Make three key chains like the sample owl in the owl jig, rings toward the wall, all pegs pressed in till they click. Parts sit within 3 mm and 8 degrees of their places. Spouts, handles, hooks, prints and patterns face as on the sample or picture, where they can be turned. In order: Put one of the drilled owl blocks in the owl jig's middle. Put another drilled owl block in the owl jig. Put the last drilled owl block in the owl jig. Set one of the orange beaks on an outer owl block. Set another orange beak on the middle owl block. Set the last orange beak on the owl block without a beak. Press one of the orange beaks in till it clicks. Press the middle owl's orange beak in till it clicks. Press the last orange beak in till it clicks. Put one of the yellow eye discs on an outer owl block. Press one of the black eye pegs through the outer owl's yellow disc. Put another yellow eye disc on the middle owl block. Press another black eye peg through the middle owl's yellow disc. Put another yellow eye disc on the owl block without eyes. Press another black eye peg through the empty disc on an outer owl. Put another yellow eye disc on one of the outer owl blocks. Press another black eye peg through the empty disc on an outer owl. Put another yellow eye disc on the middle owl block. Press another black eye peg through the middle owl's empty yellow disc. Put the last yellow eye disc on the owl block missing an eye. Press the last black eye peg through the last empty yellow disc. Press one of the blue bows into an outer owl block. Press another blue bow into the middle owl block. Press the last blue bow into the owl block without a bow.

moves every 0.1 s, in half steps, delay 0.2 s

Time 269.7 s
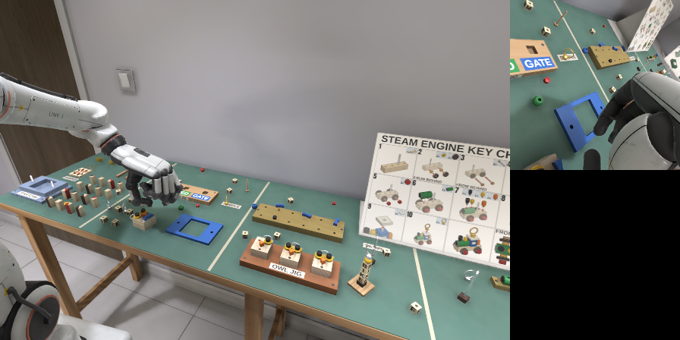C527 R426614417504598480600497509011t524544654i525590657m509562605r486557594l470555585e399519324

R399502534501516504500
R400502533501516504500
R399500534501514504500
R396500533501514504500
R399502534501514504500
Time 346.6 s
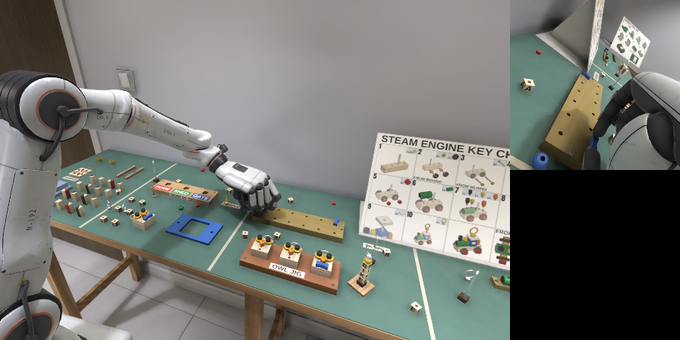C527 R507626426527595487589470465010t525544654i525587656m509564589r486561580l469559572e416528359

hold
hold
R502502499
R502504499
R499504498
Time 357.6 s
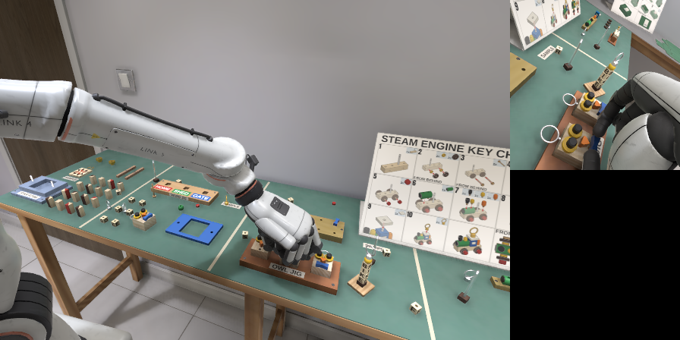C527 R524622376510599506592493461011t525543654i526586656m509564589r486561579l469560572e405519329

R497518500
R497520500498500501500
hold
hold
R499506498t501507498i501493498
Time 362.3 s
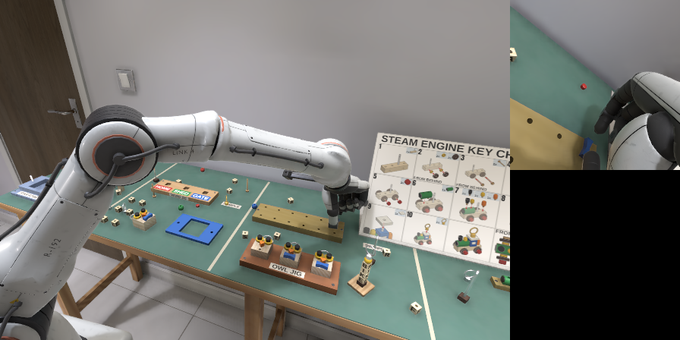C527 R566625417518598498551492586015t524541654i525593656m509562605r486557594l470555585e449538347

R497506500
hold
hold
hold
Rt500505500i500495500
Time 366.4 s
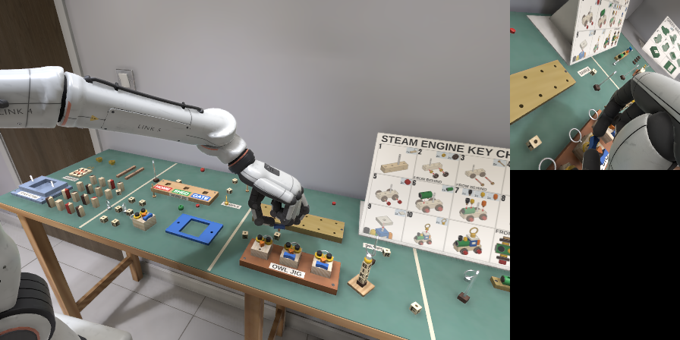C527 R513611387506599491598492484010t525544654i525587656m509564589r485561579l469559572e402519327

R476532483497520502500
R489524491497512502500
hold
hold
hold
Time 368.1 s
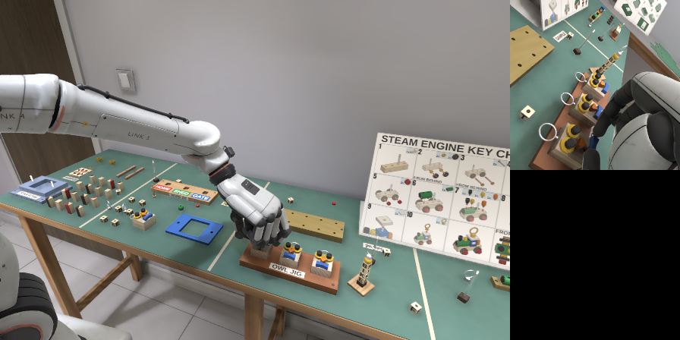C527 R505619383504600491593493463010t525544654i525587656m509564589r485561579l469559572e402519327

R499504498
R499504498
hold
hold
hold
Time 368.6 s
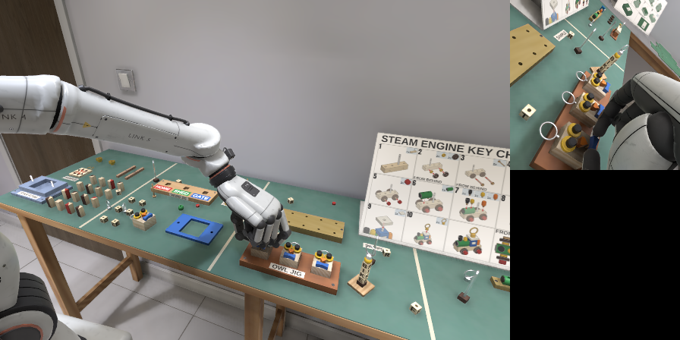C527 R505620383504600491593493464010t525544654i525587656m509564589r485561579l469559572e402519328

R499506498t500509497i501492497
R499510498i501491496
R499514498t500510496
R499516498
R499518498i502490496
R499518498
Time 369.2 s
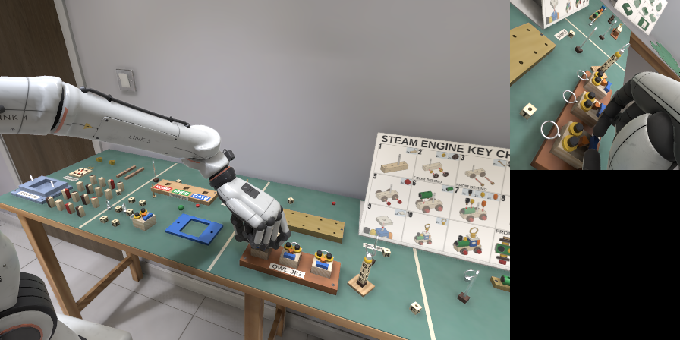C527 R505621383504600491593493463010t524544654i525587656m509564589r485561579l469559572e403519328

hold
hold
R498510497
hold
Rt501507499i501492497
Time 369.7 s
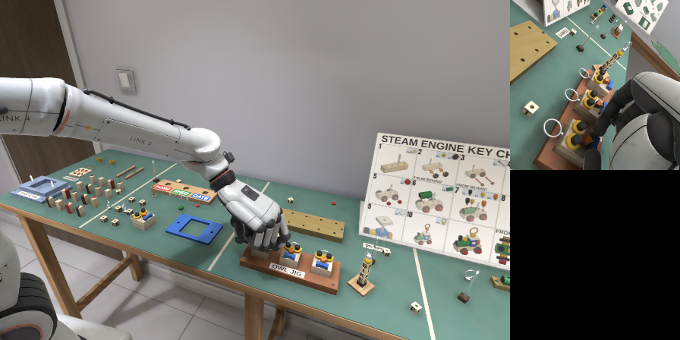C527 R505622383504600491593493464010t524544653i525587656m509564589r485561579l469559572e403519328

R499504498t500502500i500497499
R500500500t500499500i500501500
R500500500t500498500
R500500500t500497500i500503500
Rt500497500i500503500
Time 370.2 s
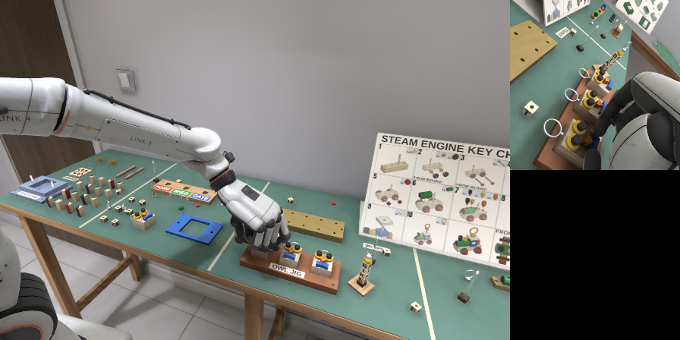C527 R505622383504600491593494463011t524543653i525588656m509564589r485561579l469559572e403519328

R500496500t500495500i499506500m500499503r500499502l500499502
R500484500t500497501i499505500m500499508
R500468500t500498501m500497510r500497508l501497507
R499448498504500502500m500499510r500498506l501498505
R499432496507500503500m500500508l502497505
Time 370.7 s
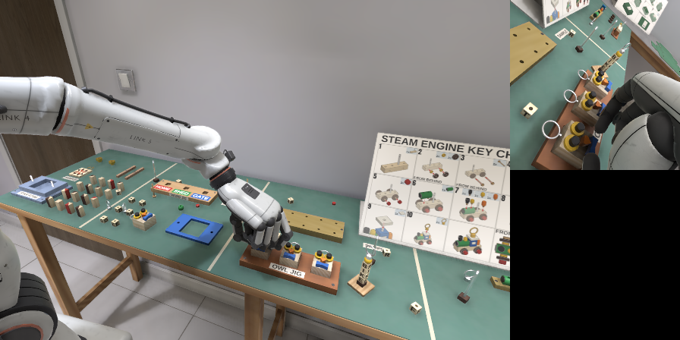C527 R505619383504600491593493464019t524538654i524595656m509562596r486559583l469558575e402519328

R496414488507500503500r500500503l501498504
R492412479508500504500m500501503r500500503
R487432465508500504500r500500503l501500503
R484462454505500504500m500500501r500500503
R485494462502500503500r500500503l500501502
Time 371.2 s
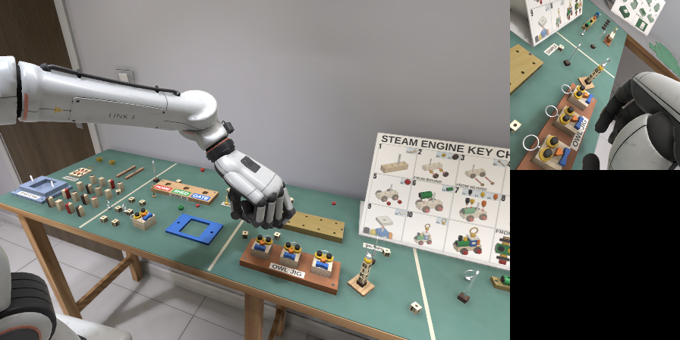C527 R504599379501600498593498463019t524538654i524595656m509562605r486558590l470554582e393519320

R491514477501500502500
R496516491r500499502l500501501
R500506497500500500500
R500500500
hold
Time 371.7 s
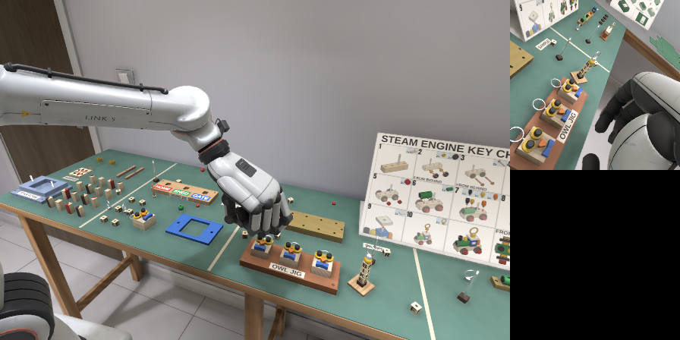C527 R502600373500600500593500464019t524538654i524595656m509562605r486557594l470555584e389520316

hold
hold
hold
hold
hold
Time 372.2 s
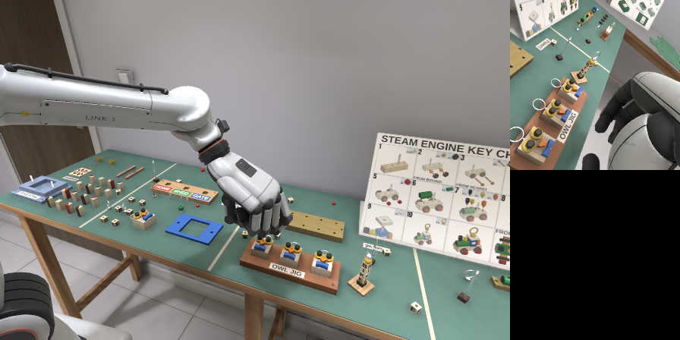C527 R502600373500600500593500463019t524538654i524595656m509562605r486557594l470556584e389520316

hold
hold
hold
hold
hold
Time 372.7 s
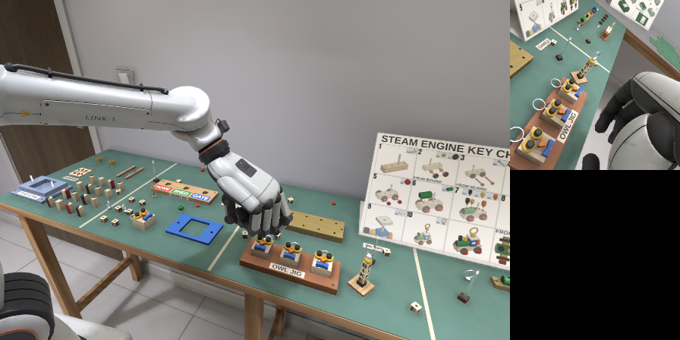C527 R502600373500600500593500463019t524538654i524595656m509562605r486557594l470556584e389520316

done
